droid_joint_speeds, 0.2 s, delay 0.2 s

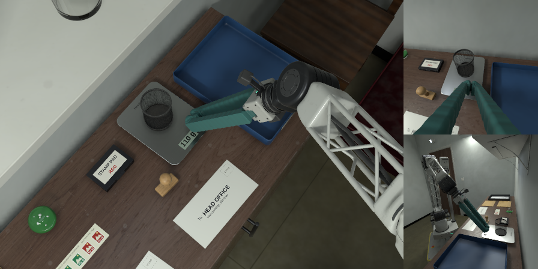R joints -12 11 108 38 43 -60, 819 331 71, 28 48 -83, 75 -65 -12, 0. Torso joints 119. Camera 307 395 1220, 38 -5 -93, -13 -99 1

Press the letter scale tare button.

[0.00, 0.03, 0.04, 0.05, -0.05, -0.07, 1.00, 0.000]
